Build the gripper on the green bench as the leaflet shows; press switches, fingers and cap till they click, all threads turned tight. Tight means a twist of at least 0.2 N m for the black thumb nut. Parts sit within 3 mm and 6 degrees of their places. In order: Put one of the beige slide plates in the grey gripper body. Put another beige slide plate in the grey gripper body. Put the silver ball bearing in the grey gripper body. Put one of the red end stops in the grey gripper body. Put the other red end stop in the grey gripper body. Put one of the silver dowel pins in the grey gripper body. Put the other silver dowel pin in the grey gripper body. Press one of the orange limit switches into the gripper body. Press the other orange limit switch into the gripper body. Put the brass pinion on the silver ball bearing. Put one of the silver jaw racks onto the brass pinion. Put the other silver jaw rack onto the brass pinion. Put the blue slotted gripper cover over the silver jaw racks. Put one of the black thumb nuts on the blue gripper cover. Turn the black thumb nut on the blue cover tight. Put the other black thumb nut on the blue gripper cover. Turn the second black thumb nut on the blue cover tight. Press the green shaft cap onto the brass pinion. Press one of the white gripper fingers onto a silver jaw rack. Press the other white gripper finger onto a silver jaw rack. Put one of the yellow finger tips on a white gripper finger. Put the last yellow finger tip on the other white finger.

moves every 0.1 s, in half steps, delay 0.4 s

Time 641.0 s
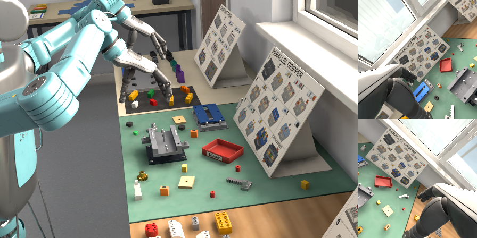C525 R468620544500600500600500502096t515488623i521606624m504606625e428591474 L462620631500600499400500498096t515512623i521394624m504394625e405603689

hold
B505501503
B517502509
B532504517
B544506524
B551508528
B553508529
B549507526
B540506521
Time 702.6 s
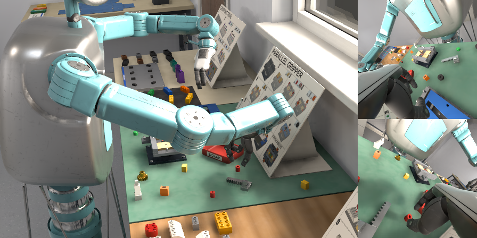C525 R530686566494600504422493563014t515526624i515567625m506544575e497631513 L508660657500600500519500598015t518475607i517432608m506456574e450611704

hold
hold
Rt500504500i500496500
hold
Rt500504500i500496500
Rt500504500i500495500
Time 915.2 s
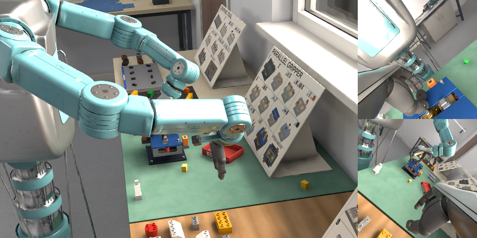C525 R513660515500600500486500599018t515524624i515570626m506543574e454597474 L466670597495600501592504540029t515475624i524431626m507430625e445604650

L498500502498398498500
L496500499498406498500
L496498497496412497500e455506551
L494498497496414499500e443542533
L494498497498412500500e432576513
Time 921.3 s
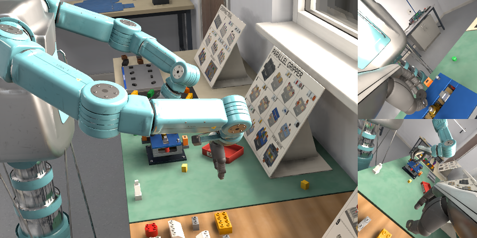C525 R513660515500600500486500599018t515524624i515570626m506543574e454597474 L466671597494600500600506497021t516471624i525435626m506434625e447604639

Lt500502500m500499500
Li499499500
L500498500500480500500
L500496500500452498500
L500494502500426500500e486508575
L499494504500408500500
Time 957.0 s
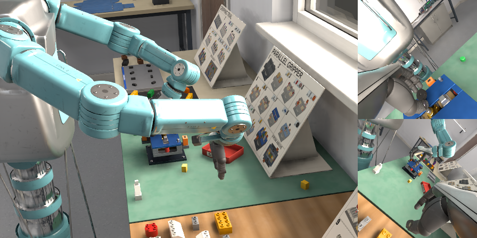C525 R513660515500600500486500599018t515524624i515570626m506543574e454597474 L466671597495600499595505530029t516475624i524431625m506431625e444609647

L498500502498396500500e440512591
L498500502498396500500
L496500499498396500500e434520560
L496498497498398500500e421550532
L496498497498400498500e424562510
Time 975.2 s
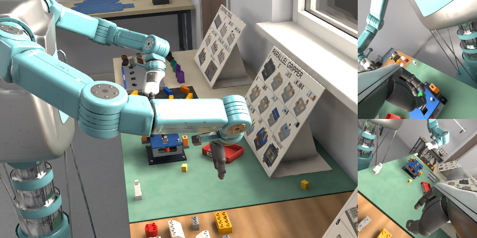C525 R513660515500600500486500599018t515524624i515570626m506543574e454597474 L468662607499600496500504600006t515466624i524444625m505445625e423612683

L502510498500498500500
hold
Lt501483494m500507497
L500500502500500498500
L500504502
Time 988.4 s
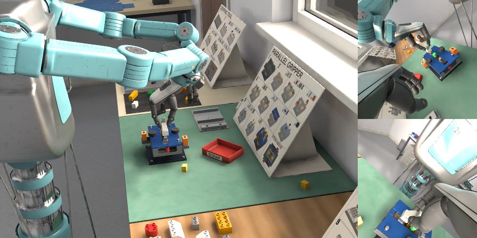C525 R476662591498600498401498486004t515532624i516557625m506545563e462599543 L498660634500600500485500599020t515471624i524436626m506435625e431606679

R500508500
hold
hold
hold
R500506500t503524491i504477490m500500501
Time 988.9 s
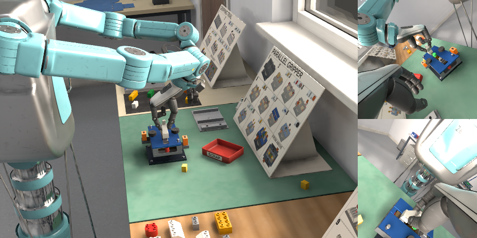C525 R476665591497600499401497487004t515532624i516557625m506545563e461600545 L498660634500600500485500599020t515471624i524436626m506435625e431606679

R500512500t504528488i505472486
R500516500t504529488i505471486
R502516500i504471485
R500520498m500500499
R500524498
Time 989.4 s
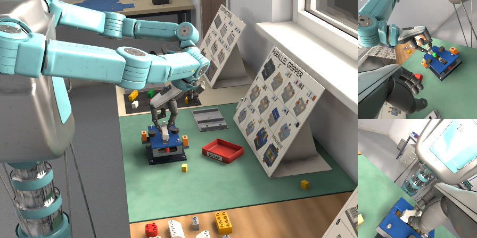C525 R475666591497600499401497486004t515533624i517557625m506545563e461601545 L498660634500600500485500599020t515471624i524436626m506435625e431606679

hold
R500522498
hold
hold
R501512496
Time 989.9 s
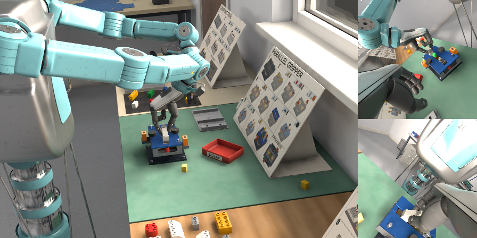C525 R476668591497600499401497486003t515533623i517557625m506545563e460601547 L498660634500600500485500599020t515471624i524436626m506435625e431606679

R501504496
R500498498
R500492498
R500492498
hold
R500494500
hold
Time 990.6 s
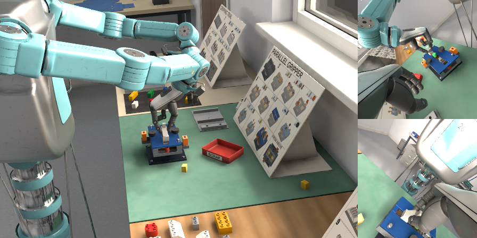C525 R476667591497600499401497486003t515533624i517557625m506545563e461601545 L498661634500600500484500599020t515471624i524436626m506435625e431606679

Rt502522492i503477490
Rt501508498i501492497
Rt500499500i499501500
R500496500500500500500i499502500
R500496500t500499500
Rt500499500i500502500
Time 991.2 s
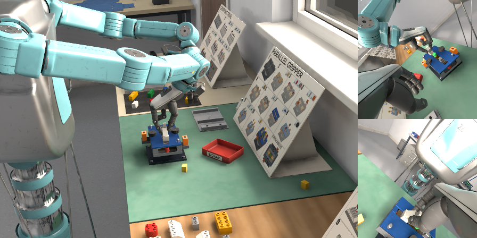C525 R476667591497600499401497487004t515532624i518557626m506545563e461601545 L498660634500600500484500599020t515471624i524436626m506435625e431606679

Rt500495500i499506500m500500502
Ri498507499
Rt500498500m500499507
Ri499502500m500497506
R500498500m500499507
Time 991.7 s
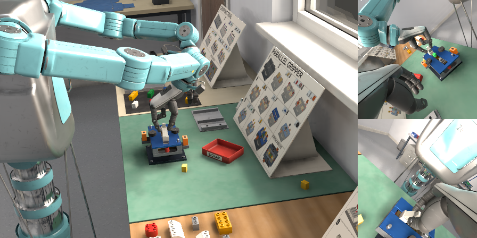C525 R476666591497600499401497487008t515530624i517561626m506545563e461601545 L498660634500600500485500599020t515471624i524436626m506435625e431606679

R500480500m500500505
R500462500
R500450500m500500502
R500448500m500500502e514472486
R500468500
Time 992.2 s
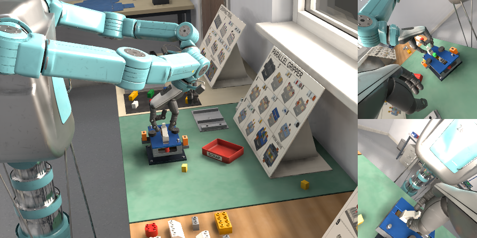C525 R476665591497600499401497487013t515527624i515567626m507543571e461600544 L498660634500600500485500599020t515471624i524436626m506435625e431606679

hold
R500500500
hold
L497498504
L483488520500496500500
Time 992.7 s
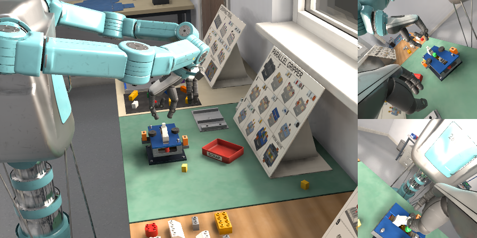C525 R476655591497600499401497487013t515527624i515567626m507543574e464596541 L498660634500600500485500599020t515471624i524436626m506435625e431606679

L464480540500492500500
L447476562500490500500
L436474574500488500500
L429480581500486500500
L428488583498486502500
L431502582498486502500
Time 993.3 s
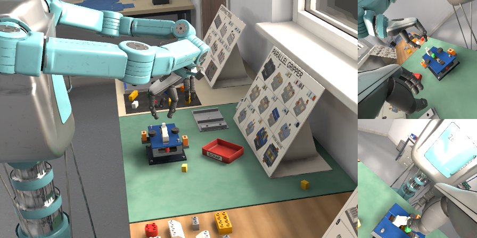C525 R476655591497600499401497487013t515527624i515567626m507543574e464596541 L493658640500600500481500598020t515471624i524436626m506435625e423604688

L436518574500488502500
L455530551500492500500
L476534527500494500500
L490524511
L497510504
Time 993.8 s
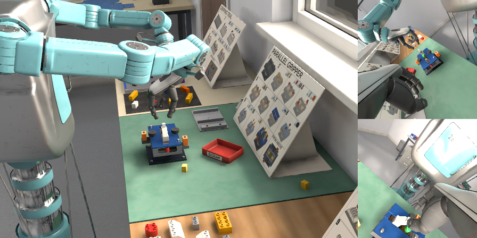C525 R476655591497600499401497487013t515527624i515567626m507543574e464596541 L475655662500600500468500595020t515471624i524436626m506435625e400600704

hold
hold
hold
R498500498 L502500498 B500500501
R499500496500502500500 L503500496500502500500 B501500502
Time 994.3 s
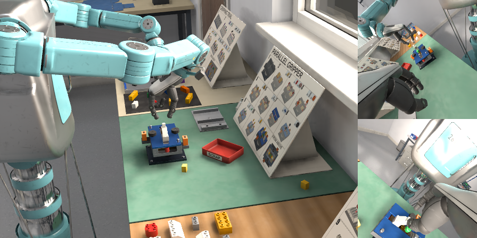C525 R476655591497600499401497487013t515527624i515567626m507543574e464596541 L470660667500600500465500594020t515471624i524436626m506435625e396600705

R499500494 L503500494 B501500504
R499500492500502500500 L505500493500502500500e508496499 B502499506
R497500492500502500500 L505500491500504500500 B502499507
R496500487500504500500 L506500487500504500500 B503499508
R496500485500506500500 L506500485500504500500 B503499510
R494500483 L508500485500504500500 B504499512
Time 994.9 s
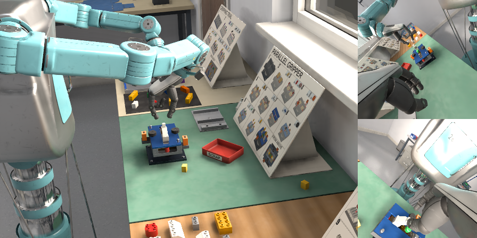C525 R476655591497600499401497486013t515527624i515567626m507543574e466596540 L470660667500600500465500594020t515471624i524436626m506435625e396600705

R494500481500506502500 L508500483500506500500 B504499513
R495500479500506502500 L511500481500506500500 B504499514
R493500477500506500500 L511500479500506500500 B505499515
R491500475500508500500 L511500477500508500500 B505499517
R493500475500508500500 L513500476500508500500 B505499518
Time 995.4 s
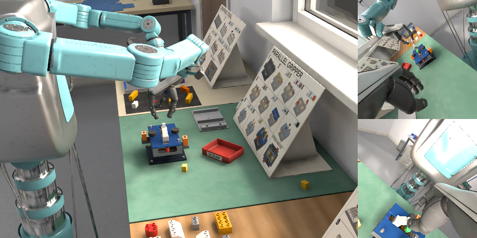C525 R476655591497600499401497487013t515527624i515567626m507543574e471597537 L470660667500600500465500594020t515471624i524436625m506435625e396601704

R492500473500508500500 L514500474500508500500 B506499519
R492500471500508500500 L514500472500508500500 B506498520
R492502471500508502500 L514500472500508500500 B506498520
R490500468500508502500 L514500470500508500500 B507498521
R490500468500510500500e506498454 L514500470500510500500 B507499522
